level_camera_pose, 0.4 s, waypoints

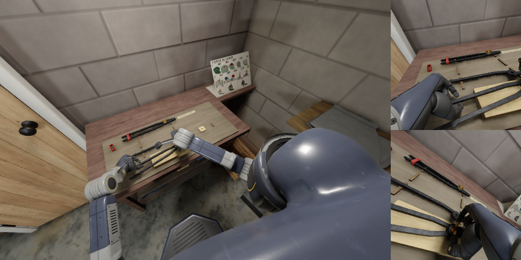R -101 609 397, -2 100 2, -33 -3 94, 18, tips 16 24 106, 17 68 108, 6 45 63, -10 43 56, -22 42 51. L -281 616 287, 39 87 31, 62 0 -79, 6, tips 15 -32 125, 16 -61 125, 6 -43 75, -10 -40 66, -22 -40 60. Base. Camera 668, 0 77 64, 100 0 0
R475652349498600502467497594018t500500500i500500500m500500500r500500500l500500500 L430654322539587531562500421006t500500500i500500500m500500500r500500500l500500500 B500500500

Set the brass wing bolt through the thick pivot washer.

R475653349501600503538497592003t500504498i501493497 L430654322538587530562500421006i499500500m500500499r500501500l500500499
